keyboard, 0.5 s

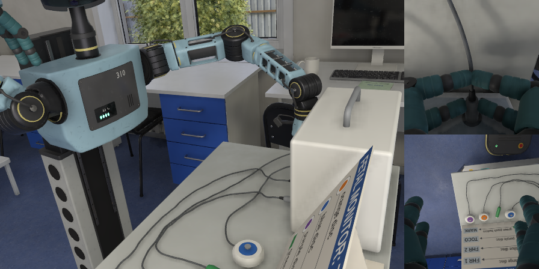R -339 106 549, 0 100 0, 56 0 83, 112, tips 19 -66 131, 19 66 131, -19 66 131, -19 -66 131. L 252 545 950, 2 100 -1, 47 0 88, 0, tips 19 5 108, 19 -6 108, -19 -12 108, -19 13 108. Base. Camera 1379, -4 42 91, 99 10 0

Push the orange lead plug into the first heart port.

R> a1 w1 L> z24 thumb 0 26 10 index 0 -32 15 middle 0 -27 14 ring 0 26 14
